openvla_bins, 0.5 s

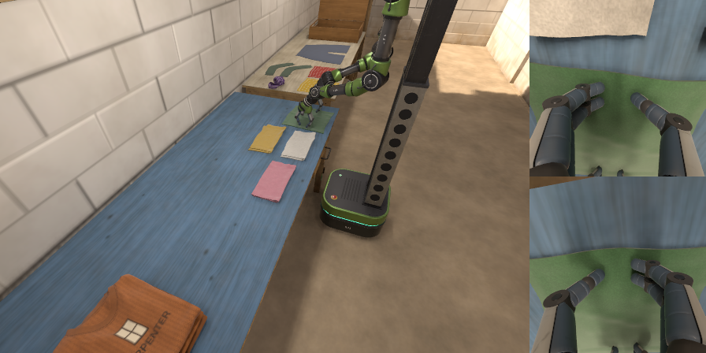R 343 -472 1880, 2 74 67, 91 26 -32, 36, tips 0 -27 145, 12 26 146, -12 26 146. L 252 -339 1734, 2 75 66, -91 -27 33, 36, tips 0 27 145, 12 -26 146, -12 -26 146. Base. Camera 1725, -2 -75 -67

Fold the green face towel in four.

128 128 128 128 128 128 53 128 132 128 128 125 127 128 124 128 128 128 128 128 128 128 54 128 123 128 128 131 128 128 132 128 128 128 128
